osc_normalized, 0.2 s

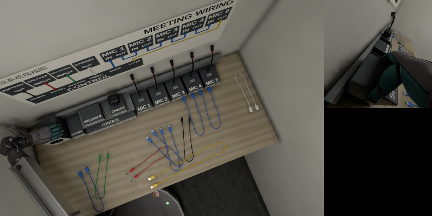R 832 147 160, 20 -2 -98, -8 -100 0, 93, tips 15 -8 122, 21 106 117, 4 102 123, -12 109 117, -29 107 95. Base. Camera 479 -358 1404, 17 -7 -98, -42 -91 0

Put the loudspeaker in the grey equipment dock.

[-0.001, 0.004, -0.026, 0.000, 0.000, 0.000, -0.76, 0.000, 0.000, 0.000, 0.000, 0.000, 0.000, 0.000, 0.000, 0.000, 0.000, 0.000, 0.000, 0.000, 0.000, 0.000, 0.000, 0.000, 0.000]
